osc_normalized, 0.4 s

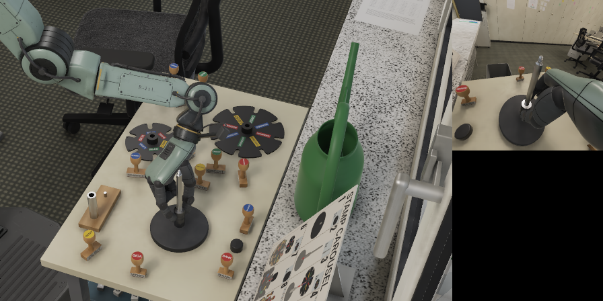R 605 84 792, 36 -19 -91, -49 -87 -1, 7, tips 16 39 148, 23 75 150, 8 54 76, -14 52 68. Camera 1156 -827 2032, -31 64 -70, 88 47 4

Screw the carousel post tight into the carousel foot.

[-0.001, -0.002, 0.002, -0.006, -0.001, -0.007, 0.85, -0.065, -0.149, 0.047, -0.018, 0.148, 0.054, 0.000, 0.000, 0.000, 0.000, 0.000, 0.000]
